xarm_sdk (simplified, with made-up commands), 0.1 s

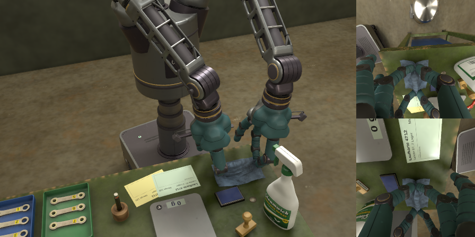R 811 -177 53, 6 13 -99, -96 28 -2, 0, tips 0 -17 232, 37 123 233, 0 11 235, -37 123 233. L 848 -35 53, -1 -14 -99, 96 -27 2, 0, tips 0 13 233, 37 -132 230, 0 -14 235, -37 -124 233. Camera 1539 -636 966, -71 31 -63, 44 89 -5
right.set_servo_cartesian([810.9, -176.9, 53.1, -178.8, 8.1, -106.1])
right.set_gripper_position(0)
right.move_thumb(0.0, -16.6, 232.3)
right.move_index(36.8, 123.0, 232.8)
right.move_middle(0.0, 11.0, 234.7)
right.move_ring(-36.8, 123.2, 232.7)
left.set_servo_cartesian([848.2, -35.0, 53.0, 178.6, 7.9, 74.0])
left.set_gripper_position(0)
left.move_thumb(0.0, 13.5, 232.7)
left.move_index(36.8, -131.6, 229.8)
left.move_middle(0.0, -14.4, 234.9)
left.move_ring(-36.8, -123.9, 232.6)

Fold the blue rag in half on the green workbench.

right.set_servo_cartesian([810.6, -176.9, 53.0, -178.8, 8.1, -106.1])
right.move_thumb(0.0, -4.3, 227.2)
right.move_index(36.9, 123.9, 232.0)
right.move_middle(0.0, -7.0, 226.6)
right.move_ring(-36.9, 124.2, 232.7)
left.set_servo_cartesian([848.0, -35.0, 52.9, 178.6, 7.9, 74.0])
left.move_thumb(0.0, -0.8, 226.5)
left.move_index(36.9, -128.7, 230.2)
left.move_middle(0.0, 3.7, 226.9)
left.move_ring(-36.9, -123.9, 232.5)
